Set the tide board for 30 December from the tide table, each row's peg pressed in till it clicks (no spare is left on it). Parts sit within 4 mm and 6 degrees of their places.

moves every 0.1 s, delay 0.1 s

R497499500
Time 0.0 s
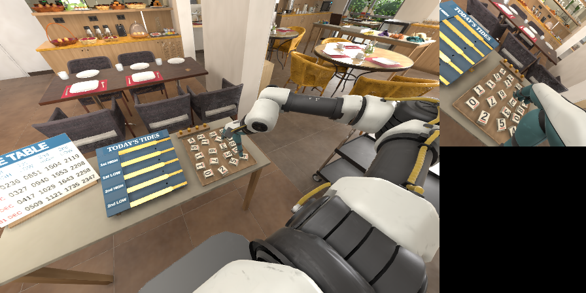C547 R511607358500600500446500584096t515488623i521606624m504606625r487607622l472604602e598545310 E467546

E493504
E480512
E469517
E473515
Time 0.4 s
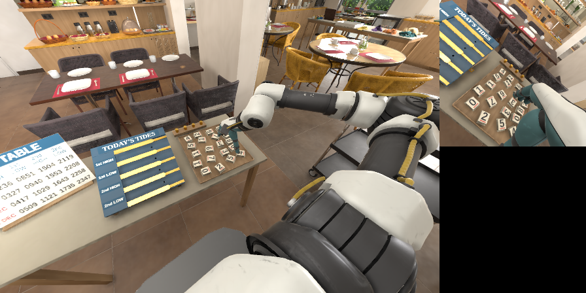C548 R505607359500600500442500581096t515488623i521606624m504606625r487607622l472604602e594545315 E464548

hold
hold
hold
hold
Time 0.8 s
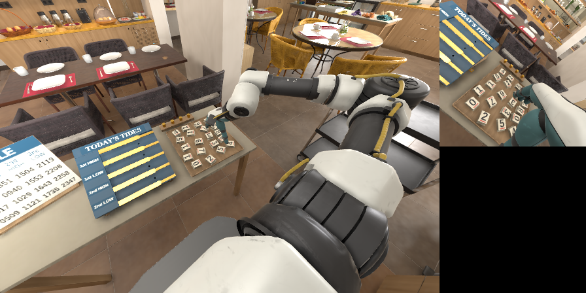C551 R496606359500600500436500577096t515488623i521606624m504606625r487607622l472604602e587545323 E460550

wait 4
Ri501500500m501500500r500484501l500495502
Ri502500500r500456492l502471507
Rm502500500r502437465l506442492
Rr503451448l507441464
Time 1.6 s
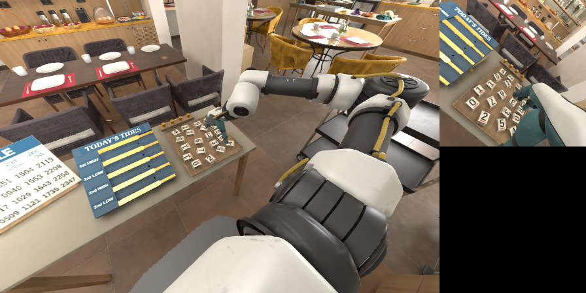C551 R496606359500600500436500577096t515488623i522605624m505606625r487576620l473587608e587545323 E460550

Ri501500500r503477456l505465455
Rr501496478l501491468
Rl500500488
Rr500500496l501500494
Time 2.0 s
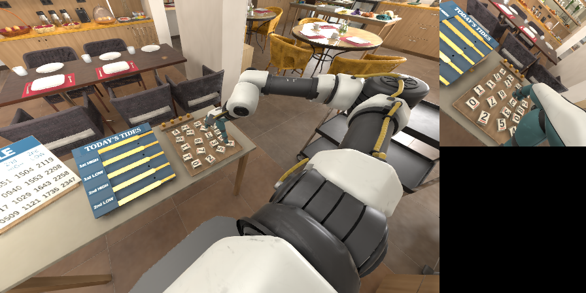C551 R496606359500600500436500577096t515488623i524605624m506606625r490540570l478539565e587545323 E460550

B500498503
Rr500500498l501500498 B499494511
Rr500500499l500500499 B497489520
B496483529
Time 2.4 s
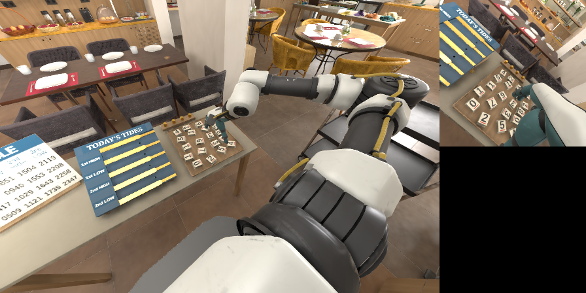C550 R496606360500600500436500577096t515488623i524605624m506606625r490540567l479539561e588545322 E460550

B496478537
B496475544
R499499500 B495471552
B494466559
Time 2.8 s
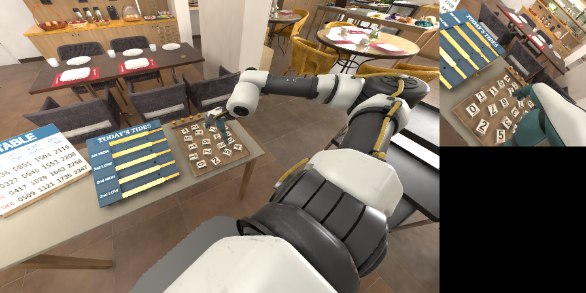C550 R496606360500600500436500577096t515488623i524605624m506606625r490540566l479539560e588545321 E460550

B494463564
B494461568
B494460571
B494457575
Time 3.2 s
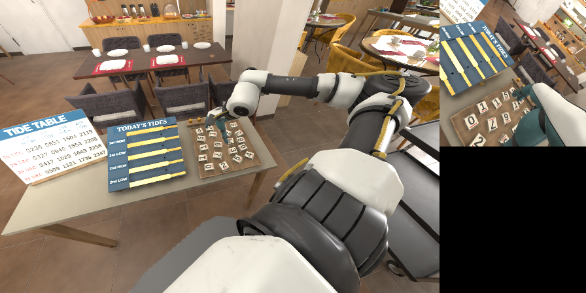C550 R496606360500600500436500577096t515488623i524605624m506606625r490540566l479539560e588544320 E460550

B494457576
B493457575
B493457574
B494458573
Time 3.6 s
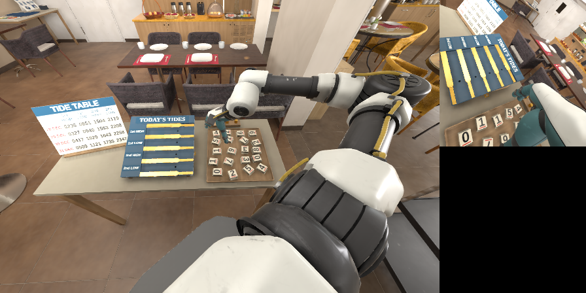C551 R496606359500600500436500577096t515488623i524605624m506606625r490540566l479539560e588544319 E460550

B494461569
B494463565
B494466560
B495468556
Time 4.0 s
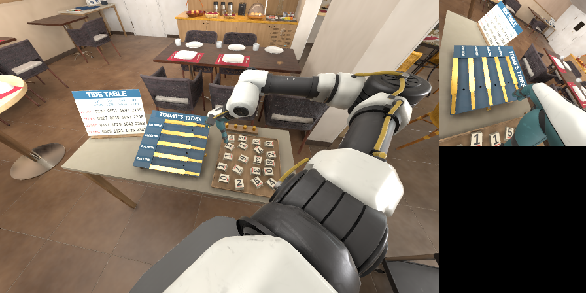C551 R496606359500600500436500577096t515488623i524605624m506606625r490540566l479539560e587544320 E460550

B495473547
B496477540
B497482532
B497487524
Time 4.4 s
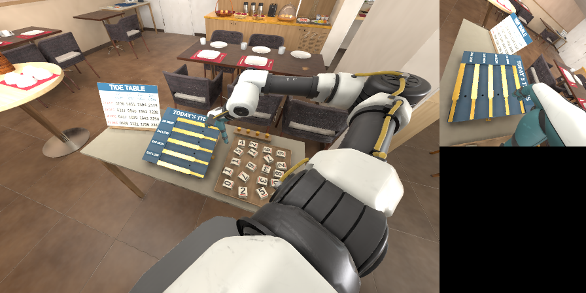C551 R495606359500600500436500577096t515488623i524605624m506606625r490540566l479539560e587544321 E460550

B498492515
B499496507
hold
hold
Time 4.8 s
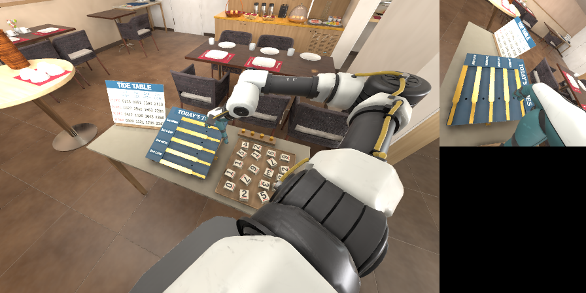C551 R495606359500600500436500577096t515488623i524605624m506606625r490540566l479539560e587544323 E460550

hold
hold
hold
R497499499
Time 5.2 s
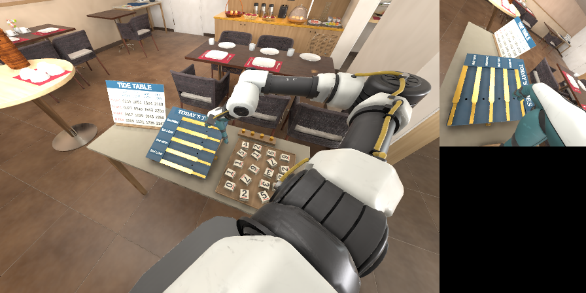C551 R496606359500600500436500577096t515488623i524605624m506606625r490540566l479539560e587544323 E460550

R494500497498500502500
R489501492495500506500
R483503487492500510500
R477503483488501514500
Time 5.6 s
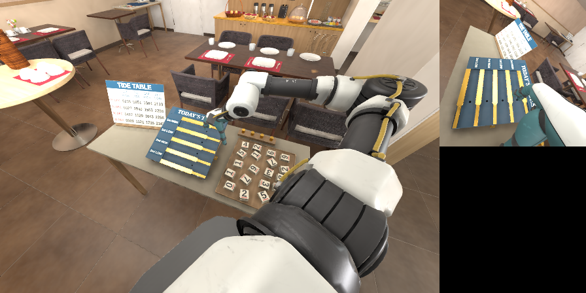C551 R493607357495600495436500577096t515488623i524605624m506606625r490540566l479539560e587546323 E460550

R471502480485502519500
R468498480482504523500
R467494483479506527500
R468489488477510530500
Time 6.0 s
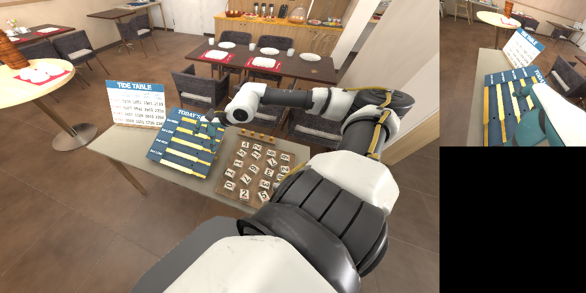C551 R482607349468591475439500579096t515488623i524605624m506606625r490540566l479539560e588552322 E460550

R472485498477514531500
R478483509477519532500
R486484520477523532500
R498488532477527530500
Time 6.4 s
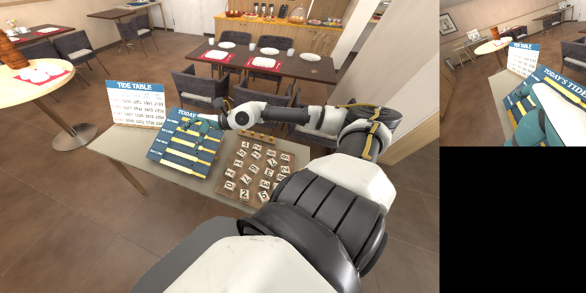C551 R470600349427557462457504590096t515488623i524605624m506606625r490540566l479539560e589561320 E460550

R510495541477531528500
R521504546479533524500
R531513547480534521500
R539521545481534517500e505525478
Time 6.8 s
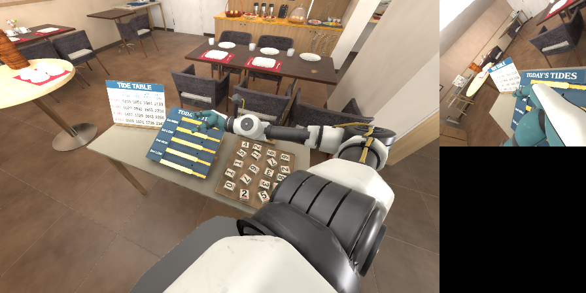C551 R475598367402516489493524597096t515488623i524605624m506606625r490540566l479539560e592572313 E460550

R543527539483532513500e505521478
R544530532485529509500e504517481
R541529524488525507500e504513483
R535525516490520504500e503510486
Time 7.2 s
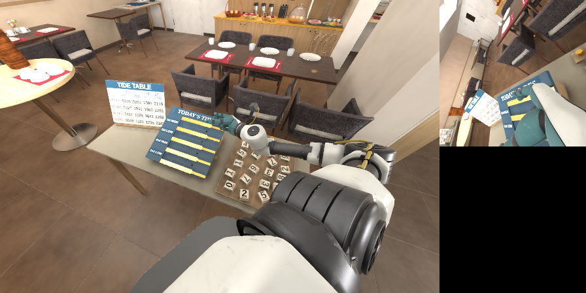C551 R493609384404501529526547584096t515488623i524605624m506606625r490540566l479539560e594580305 E460550

R526518510493514503500
R515511505496509501500
R505504502498504500500
hold
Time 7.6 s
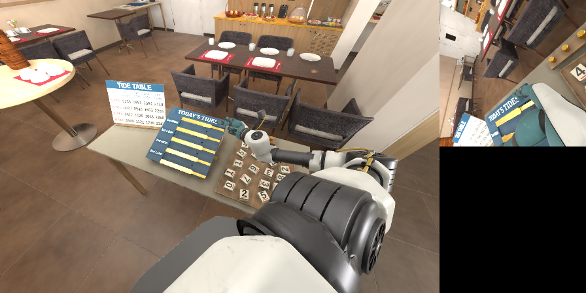C551 R504616389411501546539555574096t515488623i524605624m506606625r490540566l479539560e595583301 E460550

R498498500500500500500
hold
hold
hold
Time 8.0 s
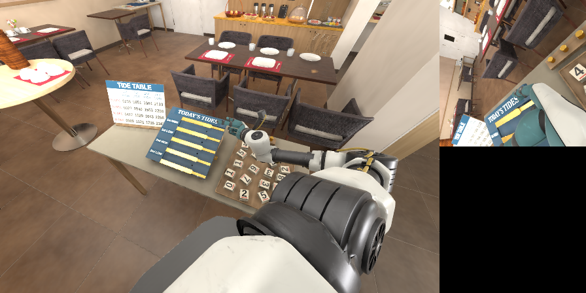C551 R504616389411501546539555574096t515488623i524605624m506606625r490540566l479539560e595583301 E460550

R498498501500501501500
R500497503499502502500
R502496505497504504500
R504496507496506505500
R505496509495508507500
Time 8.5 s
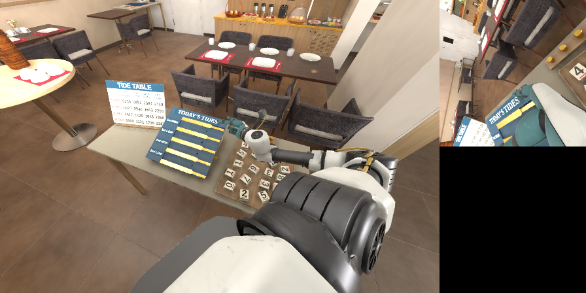C550 R505615390413499549540558572096t515488623i524605624m506606625r490540566l479539560e595582302 E460550

R507496511493510508500
R510496512492512509500
R512497512490513511500
R513500512489514512500
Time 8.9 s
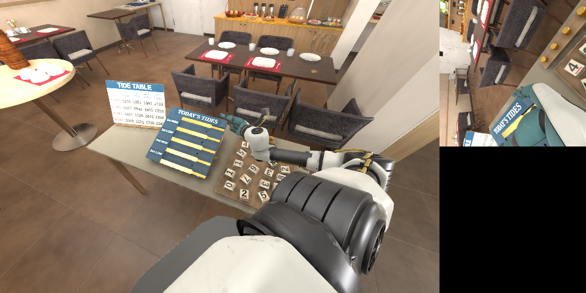C551 R509614395420495560541568560096t515488623i524605624m506606625r490540566l479539560e594584302 E460550

R514503511487516512500
R515507509486517513500
R514509506484517513500
R514514503482518513500
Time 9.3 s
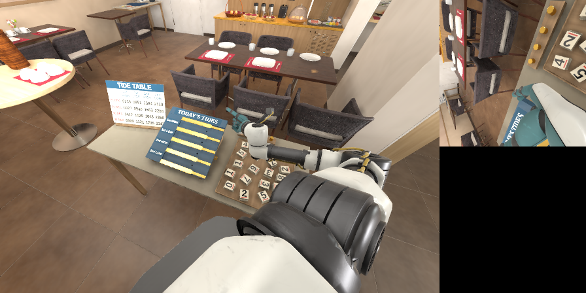C551 R515616400436494576539584539096t515488623i524605624m506606625r490540566l479539560e593585302 E460550

R513517501480519515500
R512521497477520517500
R510522493476521517500
R508524488475521516500
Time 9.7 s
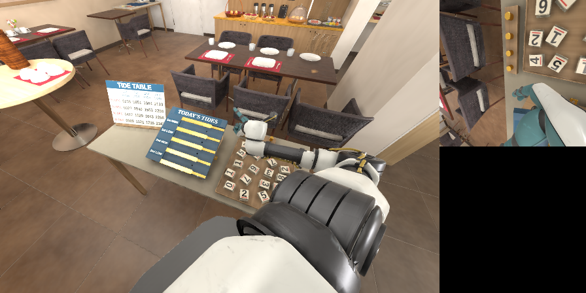C551 R522623401458507590524597504096t515488623i524605624m506606625r490540566l479539560e591586304 E460550

R504526482474521516500
R500526477473520514500
R496524471472519513500
R492522467472517512500
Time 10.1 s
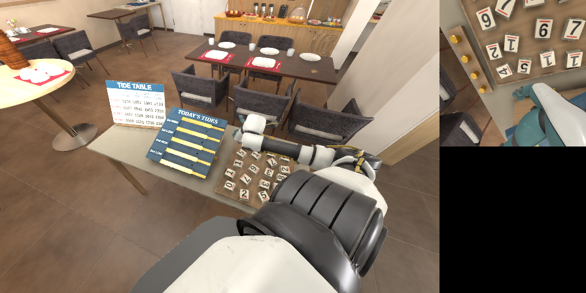C551 R526635394481533592498594466096t515488623i524605624m506606625r490540566l479539560e589587306 E460550

R490519463471516510500
R488515459471514508500
R487510457472512507500
R486506456473511505500
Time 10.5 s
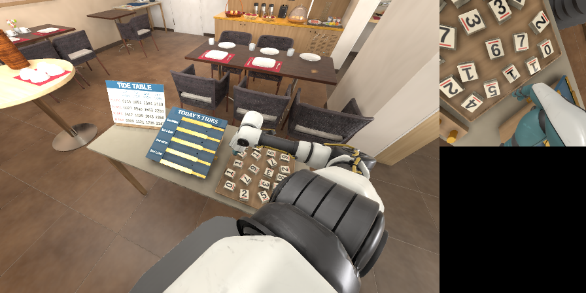C551 R523645379493565576475572436096t515488623i524605624m506606625r490540566l479539560e588588308 E460550

R486503456473509504500
R486499457474507503500
R487495458476506502500
R488492461478504501500
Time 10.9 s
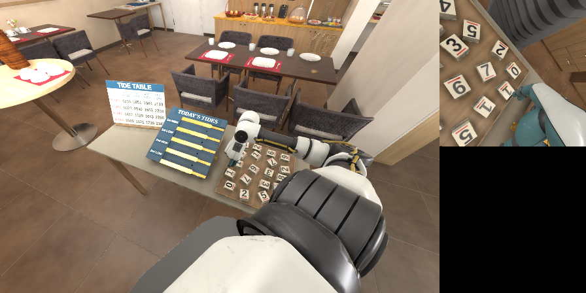C551 R518647360497588548461543418096t515488623i524605624m506606625r490540566l479539560e587587310 E460550

R490490464480502500500
R491489467482501499500
R493489470484501499500
R495489475486501499500
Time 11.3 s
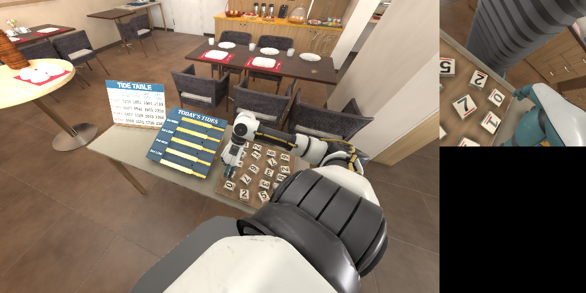C551 R514644344498598521457518411096t515488623i524605624m506606625r490540566l479539560e585588311 E460550

R496489479488500499500
R496491483491500499500
R497493487493499499500
R498494492495500500500
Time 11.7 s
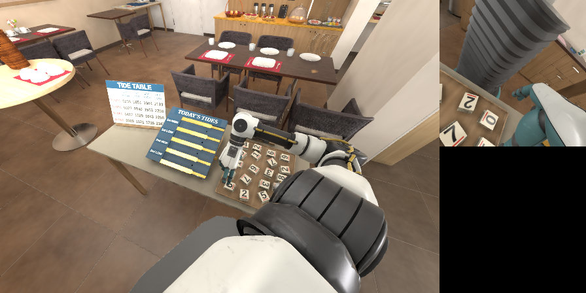C551 R512641335500600504457504410096t515488623i524605624m506606625r490540566l479539560e584588312 E460550

R499496496
hold
hold
hold
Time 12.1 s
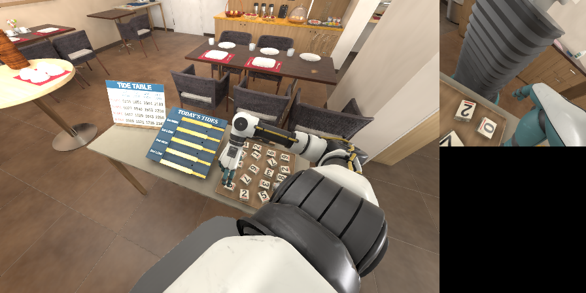C551 R512640333500600500457500410096t515488623i524605624m506606625r490540566l479539560e585587313 E460550

hold
hold
R498498499
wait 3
R498501499
R498508499e499510500
R499516500e499516501
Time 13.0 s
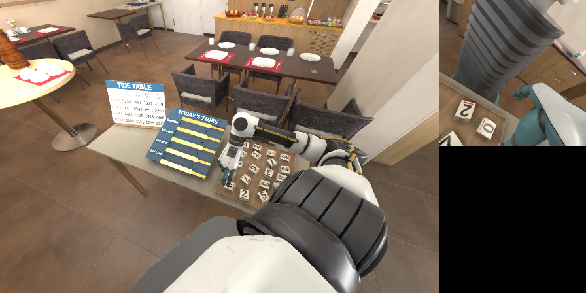C551 R512640332499600500457500410096t515488623i524605624m506606625r490540566l479539560e584587312 E460550

R499522500e500520501
R499521500e501518503
R499515500e504509507
Re505498509
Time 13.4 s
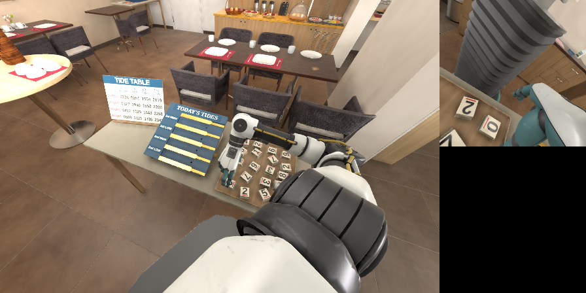C551 R512641332500600500457500410096t515488623i524605624m506606625r490540566l479539560e585589311 E460550

hold
hold
hold
hold
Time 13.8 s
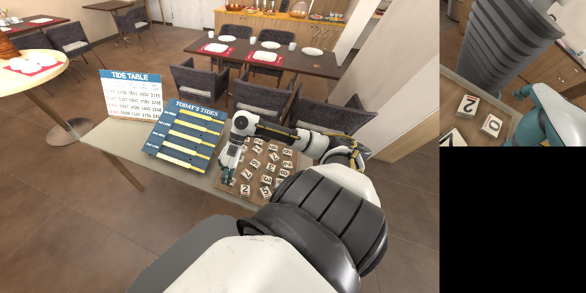C551 R513639331500600500457500410096t515488623i524605624m506606625r490540566l479539560e586584312 E460550

hold
R499506499t500511501i500485501m500488500
R499513500
R499521500t500513501i500487500m500488500
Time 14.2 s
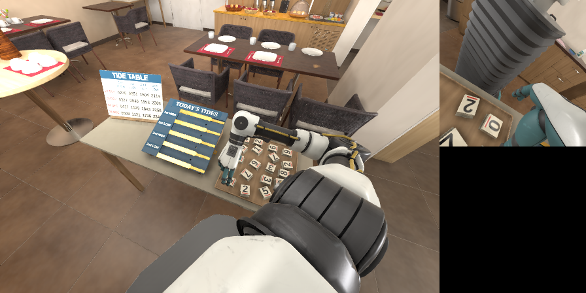C551 R513640331500600500457500410096t515490624i524602625m506604625r490540566l479539560e586585312 E460550

R499524499t500512500i500490500m500488500
R499523498t500513500i500489500m500488500
R499518498t500512500i500495500m500488500
R499510498t500504500i500496500m500495500
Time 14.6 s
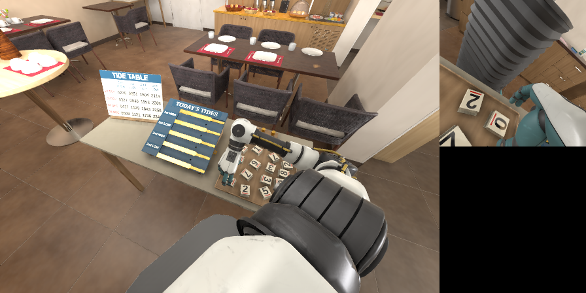C551 R513649331499600500457500410064t515506624i524584626m506587625r490540566l479539560e582597306 E460550

Rt500504500i500498500m500496500
Rt500503500i500496500l500500499
Rt501515498i499491499m500492498r500501498l500500498
Rt500505500i500497500m500497500r500501500l500500499
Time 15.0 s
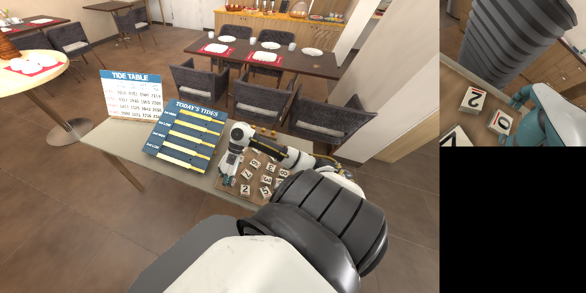C551 R513652331500600500457500410052t515513624i524580625m506580625r490540566l479539560e581600304 E460550

R499500499t500498500i500502500m500501500
R499503499500499499500r500500501l500500501
R499507499
R498511499
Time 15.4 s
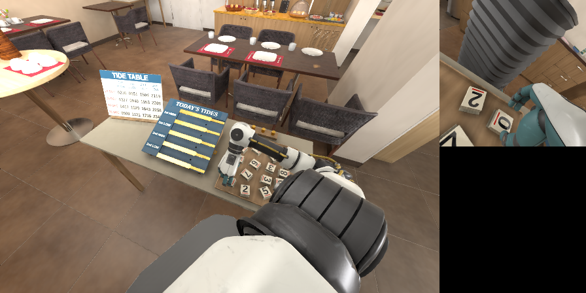C551 R513653331500600500458500409047t515516624i523579625m506579625r490541566l479539559e580601303 E460550

R498514499
R499515499
R499512499
R500509500
